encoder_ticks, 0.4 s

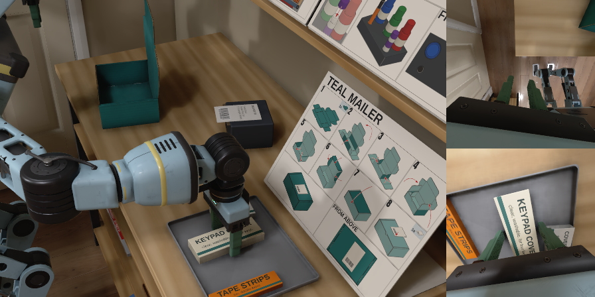R joints 140 78 -108 75 -86 89 -3, 483 -618 843, 0 0 -100, 0 100 0, 71. L joints 153 80 -87 135 -63 108 -136, 327 341 982, 1 -1 -100, -25 -97 0, 30. Torso joints 305. Base. Camera 108 -1347 1667, 37 72 -59, 89 -45 0
3638,2931,815,2902,1068,3057,2010,71,3788,2961,1053,3581,1326,3273,503,30,305,0,0,2048

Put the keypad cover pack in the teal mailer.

3639,2930,815,2901,1068,3058,2010,49,3787,2961,1053,3581,1325,3273,503,30,305,0,0,2048
